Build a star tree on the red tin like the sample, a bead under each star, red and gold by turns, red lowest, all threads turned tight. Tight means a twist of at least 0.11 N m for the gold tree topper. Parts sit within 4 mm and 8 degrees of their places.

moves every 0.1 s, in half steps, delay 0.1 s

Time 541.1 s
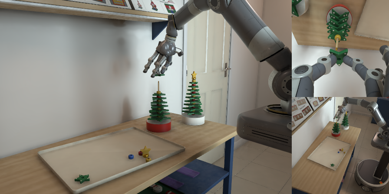C511 R519532600473593525432500427013t500480676i530595676m500516679r470595676e572454489

hold
R501502503
hold
hold
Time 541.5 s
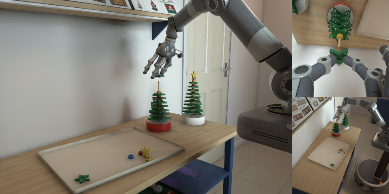C511 R519534602472593525433500426013t500480676i530595676m500516679r470595676e571456492

R501510498
R503518499
R503520499
R500520500
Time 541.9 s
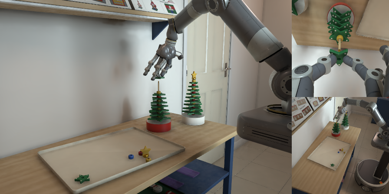C511 R520537602472593525432500426013t500480676i530595676m500516679r470595676e571456492

R500518500e489506499
R502516501
R500514500
R500514500
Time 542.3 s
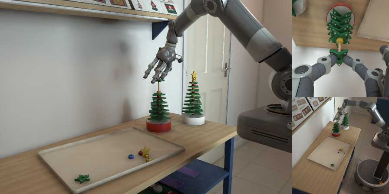C511 R519541602472593525432500426013t500480676i530595676m500516679r470595676e570457492

R500514500
R500512500
R500508500
hold
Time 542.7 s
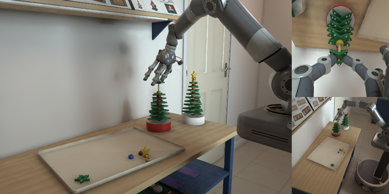C511 R519544602472593525432500426013t500480676i530595676m500516679r470595676e569457493

hold
hold
R501514498
R501530498
R500538500
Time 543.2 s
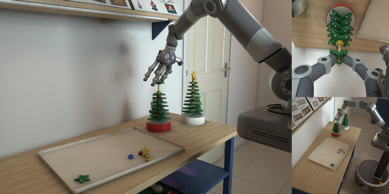C511 R519545601472593525432500426013t500480676i530595676m500516679r470595676e569458493

R500538500
R500532500
R500524500
hold
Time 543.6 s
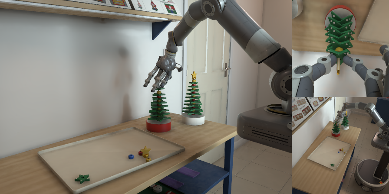C511 R519553601472593525432500426013t500480676i530595676m500516679r470595676e568459494

R501502498
hold
R500500500
Rm500470485
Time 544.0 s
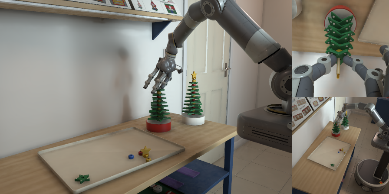C511 R519555601472593526432500426013t500480676i530595676m500516679r470595676e567460494

Rt500511495i500508496m500480490r500508496
R500502500t500496499i500519490m500501497r500520489
Rt500486500i500521487m500515499r500522487
Rt500485500i500516489m500519500r500519487
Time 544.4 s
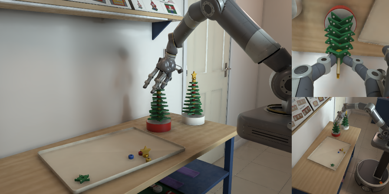C511 R519555601472593525432500426013t500478676i530604672m500515677r470604672e567460495

Rr500513490
Rt500495500i500507494m500507501
R501496498t500497500m500503501r500503497
R507482495
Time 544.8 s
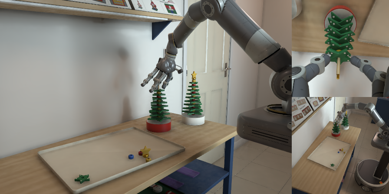C511 R519555601472593525432500426045t500465676i530616665m500533678r470624658e567460495

R518466486i500505496r500502498e512482479
R537466464e528466465
R551478445500498500500i500505496e547454454
R539498428502494501500i500505495e549454448
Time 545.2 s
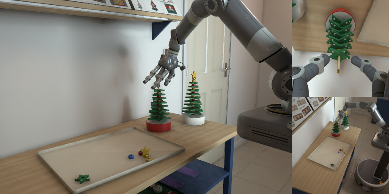C511 R523550597472593526432500426048t500463676i530619662m500535678r470622659e571455490

R515518414502494501500i500504496
R490534409500494500500i500504496
R477540409500494500500i500503497
R470544415500494500500
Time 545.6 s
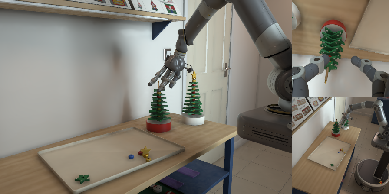C511 R528552579470592526436500423048t500463676i530620661m500535678r470623659e581446479

R465544417502492501500e504494469
R462544417501492503500i500503497e500496471
R462544417501492503500i500503497e498498477
R461546419501492503500i500503497e496500480
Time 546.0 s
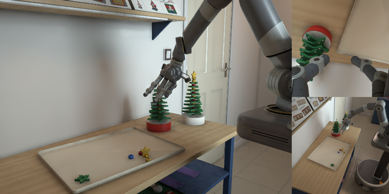C511 R520562561467591525440501420048t500463676i530619662m500535678r470623659e583444472

R458546420501492503500i500503497e493504483
R458546420501490503500e489506486
R459546423501490503500i500505496
R458548422501492503500
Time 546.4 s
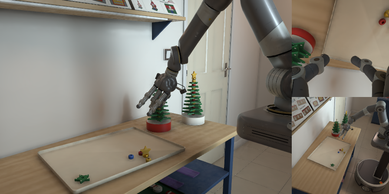C511 R511572543464590524445501416048t500463676i530616665m500535678r470623658e581445467

R459550423501494503500i500506495
R458552425501494503500i500505496
R461552428501492503500i500504496
R466550437501494503500
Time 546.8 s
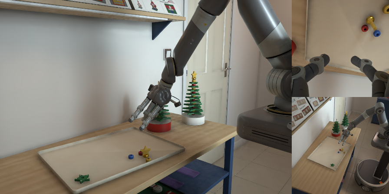C511 R501584526462589523449501414048t500463676i530622660m500535678r470623658e575448466

R472546447501496503500
R476544453499496502500
R480544464499496502500
R484544473
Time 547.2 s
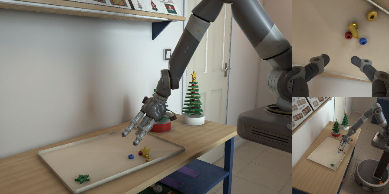C511 R494595514460589523452501412048t500463676i530624657m500535678r470623658e570451471

R491538487499498502500
R495532493
R498518499
hold
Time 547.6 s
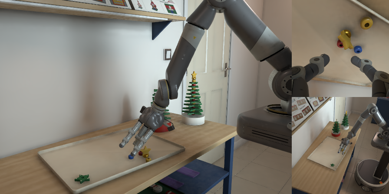C511 R492604510459588522453501412048t500463676i530624657m500535678r470623658e567456484

hold
hold
R501518498500510500500t500504500m500495500r500502498
R504534495500520500500t500505500m500494500
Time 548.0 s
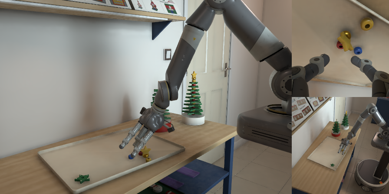C511 R492604510459588522454500411048t500463676i530624657m500535678r470623658e567457485

R503536495500520500500t500505500m500494500e474524508
R501530498500518500500t500505500m500494500r500502498
R502522501t500505500m500494500
R501516498500504500500t500505500m500494500
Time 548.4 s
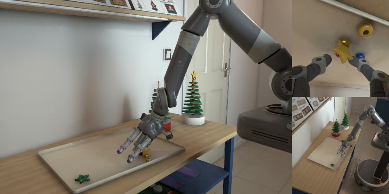C511 R492612509462588528441500419036t500468676i530624657m500528678r470622659e561462486

R502510501t500505500m500494500
R500504500t500505500m500494500
R500502500t500505500m500494500
Rt500505500m500494500
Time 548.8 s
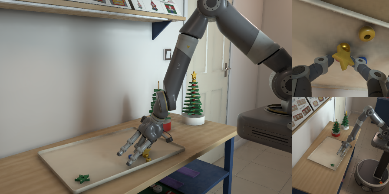C511 R493614510463588528439500420024t500473676i530624657m500520678r470622660e560463486

Rt500505500m500494500
Rt500503499m500496498
Rt500506497i500495504m500490495r500500499
Rt500510496i500493506m500486493r500496504
